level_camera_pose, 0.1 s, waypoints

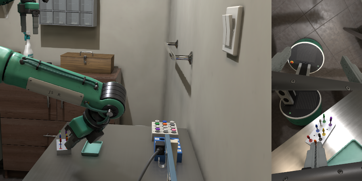R -168 359 820, -57 74 37, 55 0 84, 1. L -474 86 1427, 0 100 0, 68 0 -74, 110. Camera 392, 1 23 97, 100 -4 0
R458590455443574537555500584001 L381521607500600500568500426110

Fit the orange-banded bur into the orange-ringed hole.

R458590455443574537555500584000
